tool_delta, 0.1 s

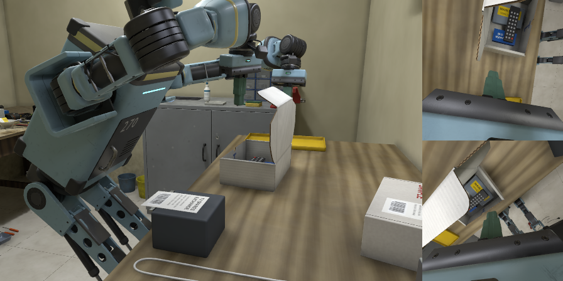R 74 115 916, -2 100 9, -74 4 -67, 0. L 256 163 1171, -14 94 -32, -92 0 39, 0. Base. Camera 353, 0 24 97, 100 0 0

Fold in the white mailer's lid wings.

R522525504505494529500 L500500500
